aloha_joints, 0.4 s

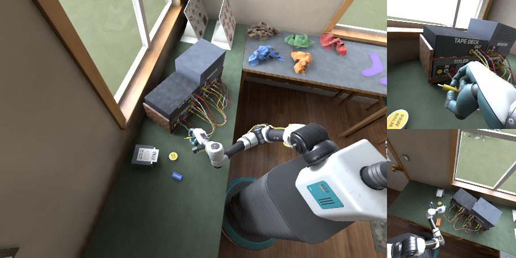R joints -11 31 111 -31 -92 116, 354 -514 120, 39 -38 -84, -23 -92 31, 2, tips 17 34 106, 18 56 108, 7 45 64, -10 43 57, -22 42 52. Torso joints 345. Base. Camera 541 -104 1054, -22 -43 -88, -92 40 3
[-0.184, 0.536, 1.932, -0.543, -1.601, 2.021, 0.02, 0.017, 0.034, 0.106, 0.018, 0.056, 0.108, 0.007, 0.045, 0.064, -0.010, 0.043, 0.057, -0.022, 0.042, 0.052, 0.345, 0.000, 0.000, 0.000]

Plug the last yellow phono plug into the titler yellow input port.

[-0.015, 0.507, 1.667, -0.590, -1.746, 2.147, 0.00, 0.018, 0.038, 0.105, 0.019, 0.052, 0.106, 0.007, 0.045, 0.064, -0.010, 0.043, 0.056, -0.021, 0.041, 0.051, 0.345, 0.000, 0.000, 0.000]
